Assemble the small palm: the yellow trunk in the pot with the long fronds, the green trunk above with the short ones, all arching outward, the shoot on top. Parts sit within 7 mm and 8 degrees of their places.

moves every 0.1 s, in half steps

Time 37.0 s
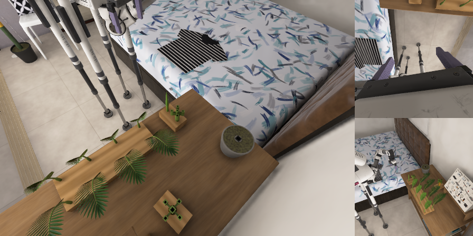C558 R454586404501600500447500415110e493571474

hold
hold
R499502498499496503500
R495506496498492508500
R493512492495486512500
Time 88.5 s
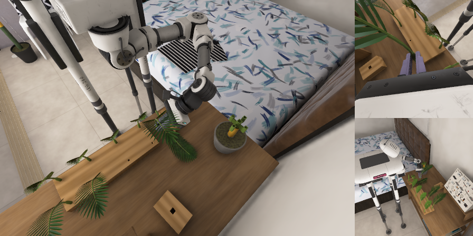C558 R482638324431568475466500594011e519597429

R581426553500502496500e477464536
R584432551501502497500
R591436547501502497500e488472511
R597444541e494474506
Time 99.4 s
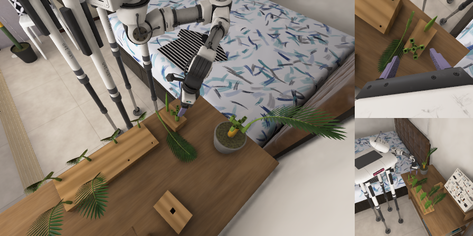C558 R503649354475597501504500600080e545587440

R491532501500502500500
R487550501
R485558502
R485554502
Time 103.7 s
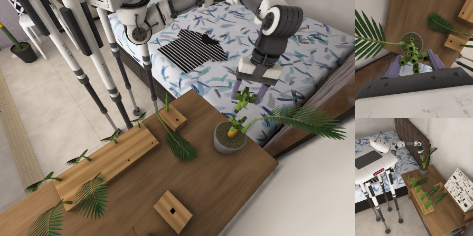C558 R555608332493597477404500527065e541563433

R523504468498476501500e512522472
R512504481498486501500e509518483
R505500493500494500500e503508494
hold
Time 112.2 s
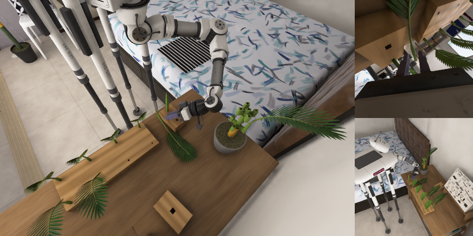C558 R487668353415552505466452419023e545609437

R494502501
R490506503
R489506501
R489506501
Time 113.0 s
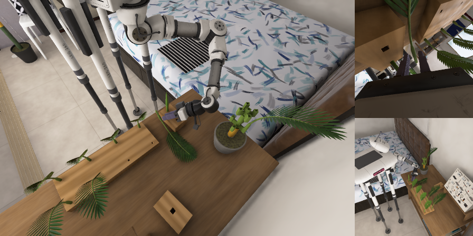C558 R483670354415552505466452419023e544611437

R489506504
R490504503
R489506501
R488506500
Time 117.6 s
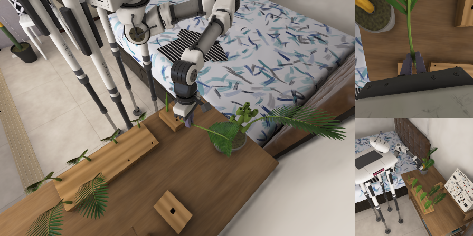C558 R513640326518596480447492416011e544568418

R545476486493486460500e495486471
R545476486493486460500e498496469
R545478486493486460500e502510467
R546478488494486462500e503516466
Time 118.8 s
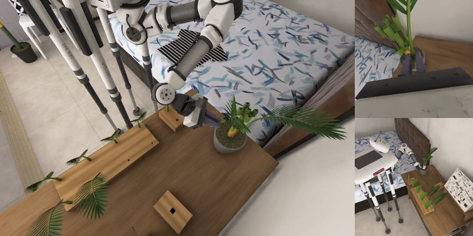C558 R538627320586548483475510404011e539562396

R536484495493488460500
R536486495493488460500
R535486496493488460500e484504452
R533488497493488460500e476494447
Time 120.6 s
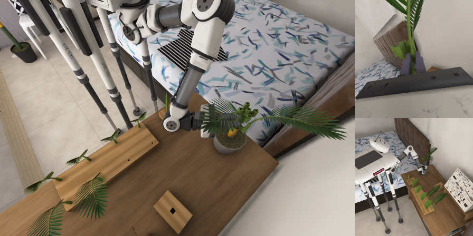C558 R553621319600493495496511401011e524554371

R505504504e509506508
R503510501e508510502
R500512500
R500512500
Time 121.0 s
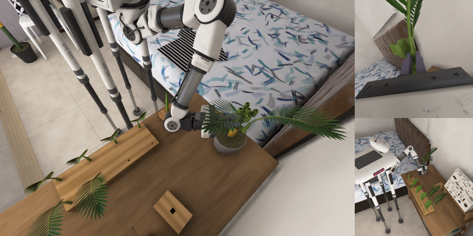C558 R554623320600493495496511401011e525556371

R501510502498502504500
R503510501493502508500e517510518
R504508502492500509500e524514526
R504510502492500509500e523516524
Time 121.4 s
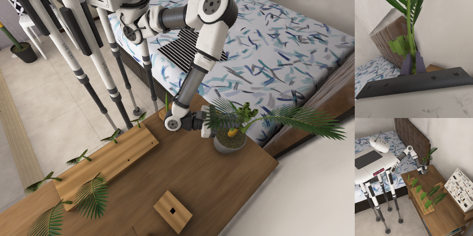C558 R554625320600498495495506400011e528558374

R504512502493500508500e518514520
R504516502494500510500e517514518
R504518502e517518513
R504520502497500506500e515520510
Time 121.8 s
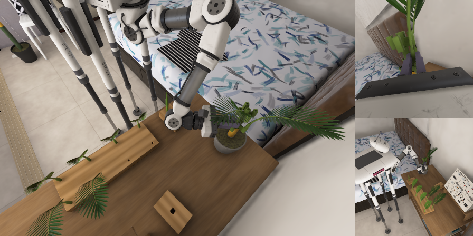C558 R554627321600503494494502400011e532561377

R504518502e510518506
R503516501498500504500e511518507
R503512501498500504500
hold
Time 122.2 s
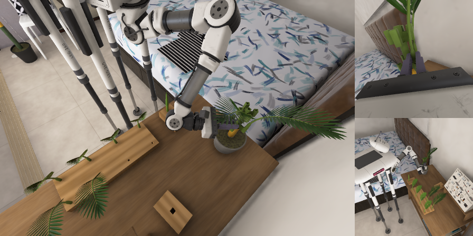C558 R555630321600506495495500400011e534564379

R500502500
hold
hold
hold
R500500500500500500510
R500500500500500500508
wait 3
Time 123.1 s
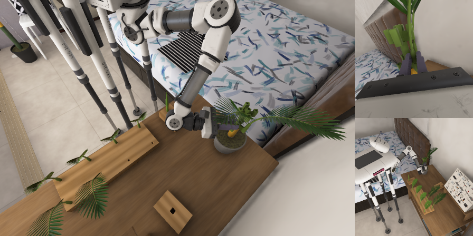C558 R555630321600506495494500400015e534565379

hold
R497500499
R487500501e492496491
R469498502e479482475
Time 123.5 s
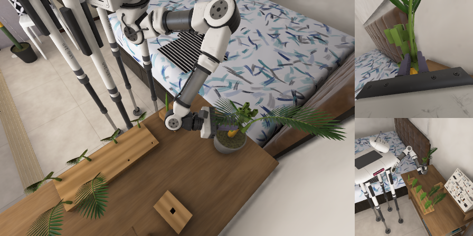C558 R554630321600506495494500400019e534564378

R453496502e464468461
R442494499501502502500e455462454
R430488494501508509500e468468477
R418478485501514518500e487472501
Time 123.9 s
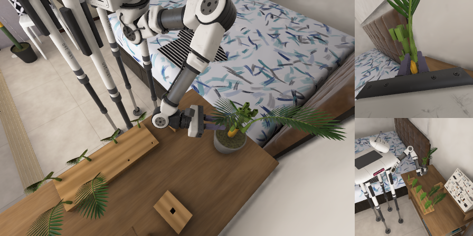C558 R543629321599508492492500400019e526558371

R406472480503520526500e507488521
R398468475505524529500e505486520
R391470475507528528500e498480513
R388472474507528528500e488476502
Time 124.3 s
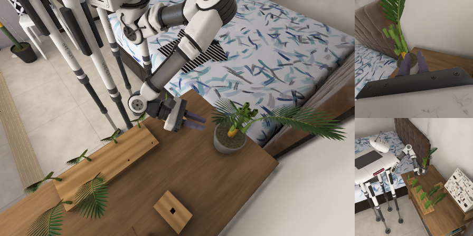C558 R520622316592529475473501404019e526554375

R385476476509528527500e485482495
R383482477509526527500e483488487
R382486480509526525500e480496477
R381492481511526524500e477502467
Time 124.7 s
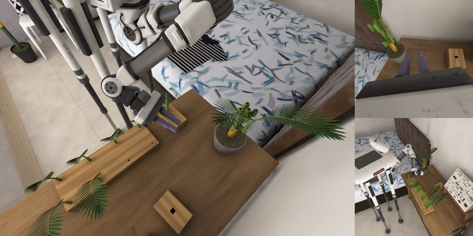C558 R496619312580546462456501410019e523551372

R380498483511524519500e471508454
R380502483510524517500e467512447
R379510486509524516500e459518440
R380514488509522516500e455518441
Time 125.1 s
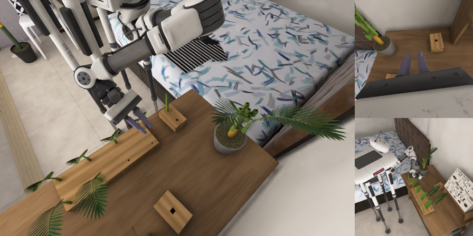C558 R475619309568557454444501417019e516554362

R380520488510522513500e447522436
R382524487509522511500e443524436
R385528488508522509500e436526437
R385532488507522508500e433528439
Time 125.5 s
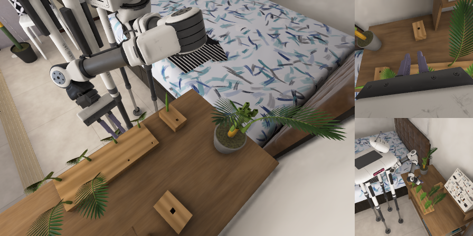C558 R451624307556565448432501427019e505558349

R386536487507522508500e427524445
R386540487506522506500e419514452
R388542486505522504500e417516455
R390544485505520504500e416526458
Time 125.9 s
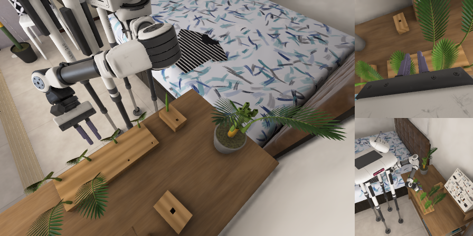C558 R428631305546569444422501438019e488562339

R393550483502516503500e414538459
R397554481501514502500e410544464
R399556477498510501500e406548469
R403558475497506499500e404550474
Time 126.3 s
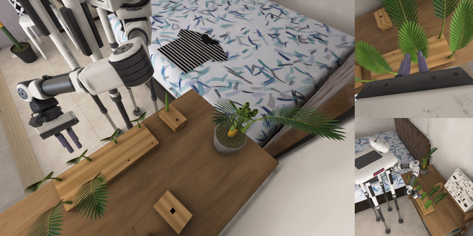C558 R405643300539570440416501446019e470571331

R408564472496502498500e401552480
R411566470494500497500e396554488
R415570468491494496500
R418570466490490494500
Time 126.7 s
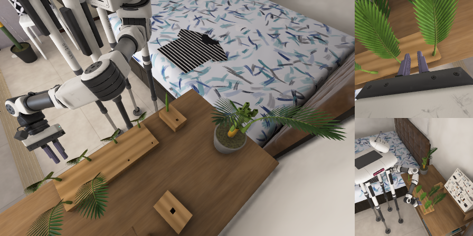C558 R389655295542566438417501445019e449582328

R425572465490486494500
R433568467489486493500e396568520
R450556473490486494500e413552525
R466538480493490495500
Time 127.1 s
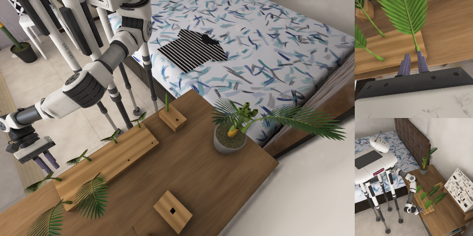C558 R375669289552559438423501436019e428595332

R484520488
hold
hold
hold
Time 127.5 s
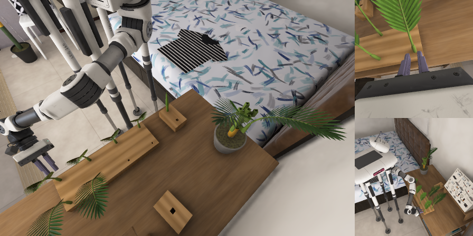C558 R373671288553558438424501435019e424598333

hold
R506504490
R513508479498498501500
R520512475
R519514477
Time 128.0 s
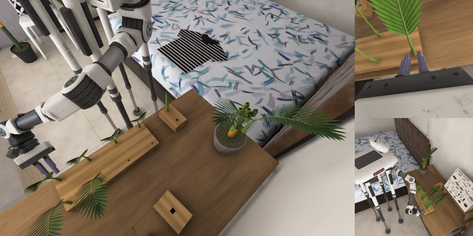C558 R375672284553558438424500435019e426599333

R518518478
R516518479
R511512487
hold
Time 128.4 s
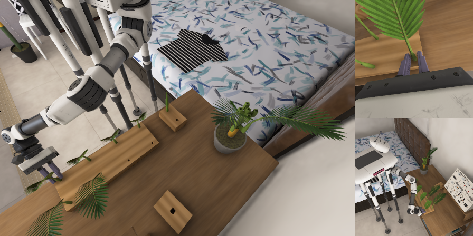C558 R378675281553558438424500435019e428601332

hold
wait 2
R500500500501500502481
hold
hold
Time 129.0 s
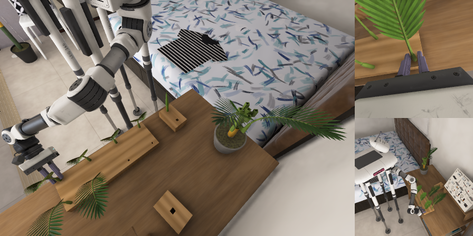C558 R379675281553559438424500435019e428601332

hold
hold
hold
R500496500
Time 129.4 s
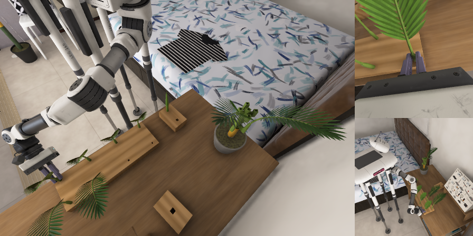C558 R379675281553559439424500435011e428601332

R500482500
R500466500e505474497
R501452502e507464496
R505444504501502502500
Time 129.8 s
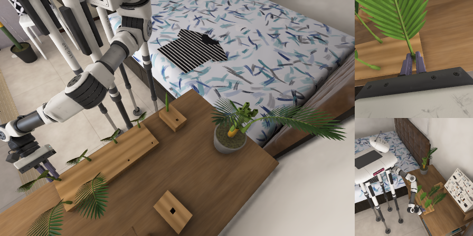C558 R379668281552559438424499435011e429596331

R515444514505508504500
R526442525511514507500
R539436540516520512500e595432485
R549426550521524513500e615422492
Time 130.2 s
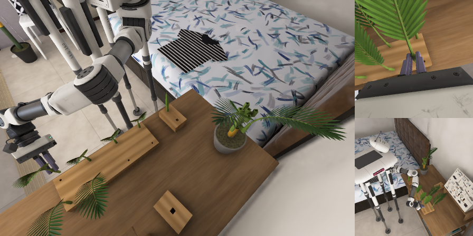C558 R385656287542567438417499444011e442586329

R558422557524526514500e627424501
R562424559524526514500e629434512
R564424560524524514500e628440521
R565426562525524511500e628448530
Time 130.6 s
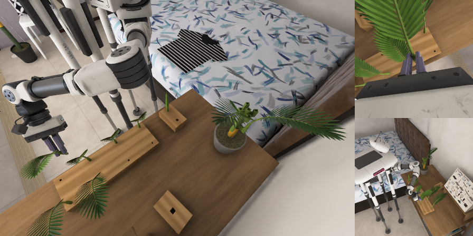C558 R397640299524579444409499459011e468572330

R569428560527522510500e624456540
R571432560526522508500e621466546
R576434560525520507500e618476552
R580436560522518506500e614484559
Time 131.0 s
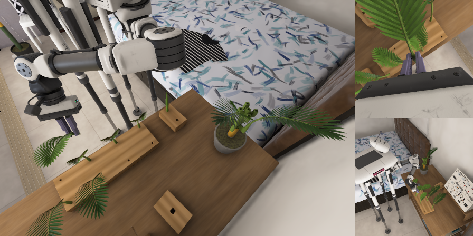C558 R410628309513588454404500472011e492565339

R584440558522516506500e612490567
R589444555522514506500
R593448553519512505500
R596452551517512502500
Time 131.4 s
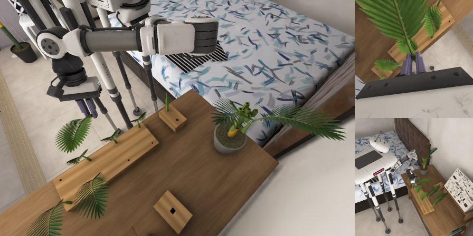C558 R430616322505594467402499483011e514564354

R600456549514510501500
R603460547513508502500
R605462543510506501500e580526599
R608464540507506500500e574524610
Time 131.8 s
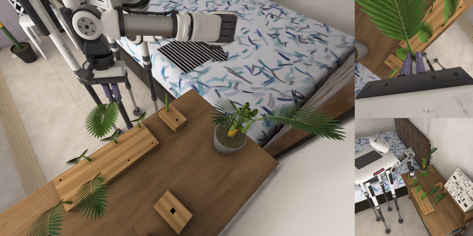C558 R450608331503596474401500488011e532569372

R610466536504504500500e564506627
R611468533503504501500e556508634
R612468530500506500500e542500642
R613470528500506500500e533516631
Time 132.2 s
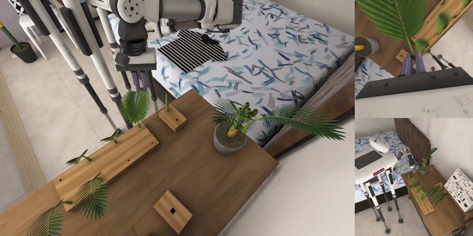C558 R473602337502597475400500492011e543571398

R614472522497506499500e522514630
R614474518493506500500e513524619
R616474514490508499500e509536608
R616478510486508499500e500538601
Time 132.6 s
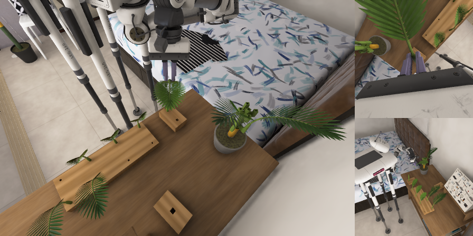C558 R493597341500596471400499496011e546576422

R618482501483508498500e495534595
R619486494478508499500e494546577
R619490487474508499500e496568558
R617496479471508498500e498582540
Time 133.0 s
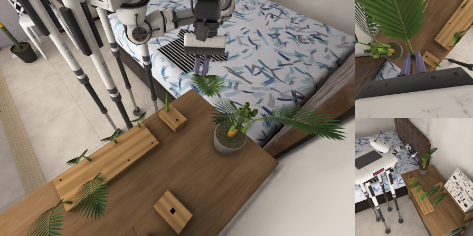C558 R520594339498590456400499503011e545587438

R617502470468506500500e495584528
R614506465465506499500e494586517
R611510457462506501500e493600500
R607516453460506502500
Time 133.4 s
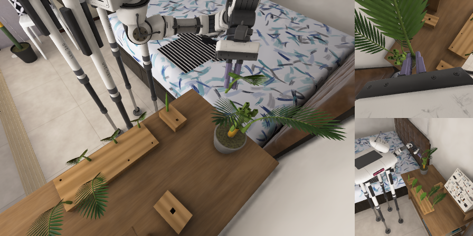C558 R542595332494577436400499508011e544604442

R599520448458504503500
R587520450462504501500
R564514459469502502500
R542510469478502501500
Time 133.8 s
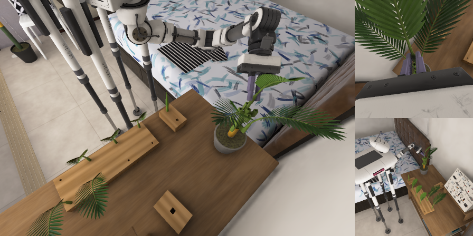C558 R558599323491559420401500511011e542621437

R521504484
hold
hold
R499500498
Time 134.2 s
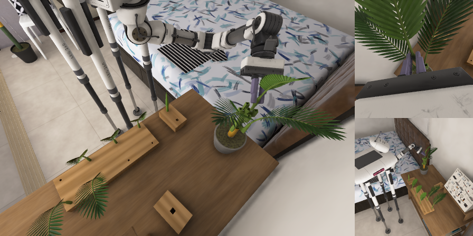C558 R560599322491557418401500512011e541624436

hold
R498502497
R496502493
R497504490501500502500
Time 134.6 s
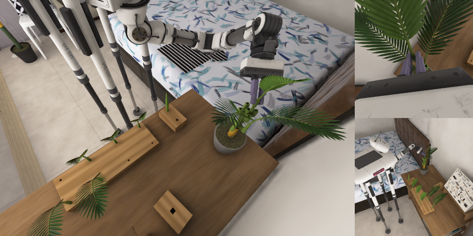C558 R559600321491557418401500512011e541624436

R499504489
R499504489
R496504489502500499500
R496504489e503490498
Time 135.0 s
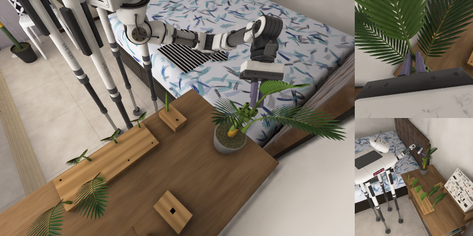C558 R559601319490557419401500512011e542624434

R497506490503500501500
R500508496
R499512498
R500512500
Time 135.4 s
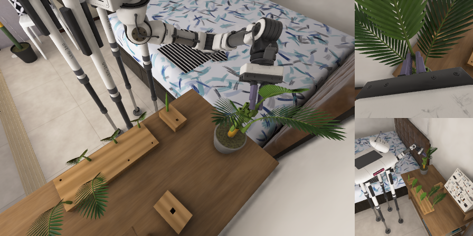C558 R559602318490558419401499512011e542623434

R500512500
R500512500
R500514500
R500514500
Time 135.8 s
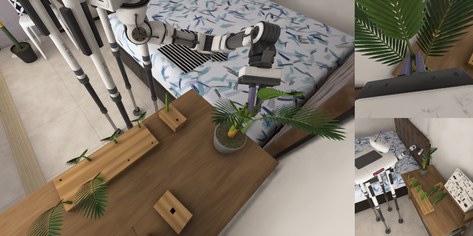C558 R558605318490558419401499512011e541625434

R500512500
R500512500
R500512500
R500514500
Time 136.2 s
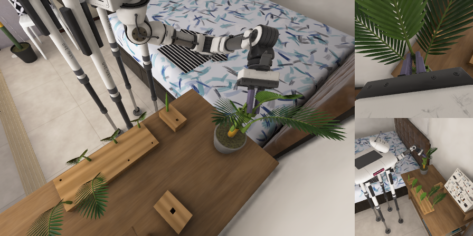C558 R558607318490558419401499512011e540627434

R500512500
R500512500
R500510500
R500508500
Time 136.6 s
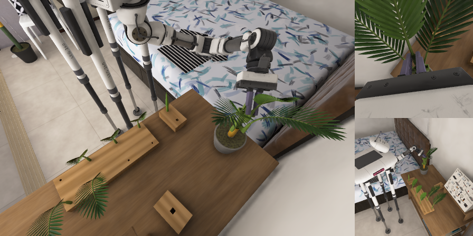C558 R558610318490558419401499512011e540629435

hold
hold
R500502500500500500510
R500502500500500500508
hold
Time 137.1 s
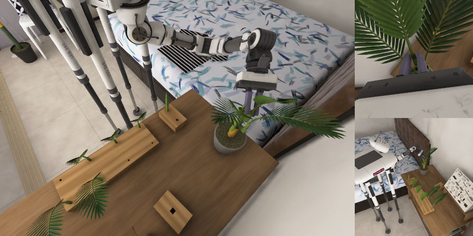C558 R558610318490558419401499512021e539629435

hold
hold
R501492509
R504484523
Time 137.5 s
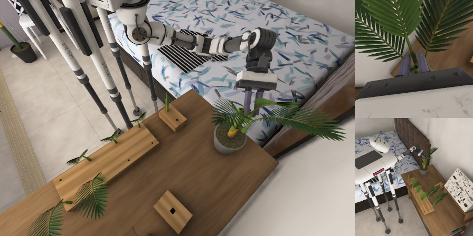C558 R559609319490558419401499512019e539629435

R503474537
R500472544502498499500
R483480539507496500500e500480532
R461494532513492499500
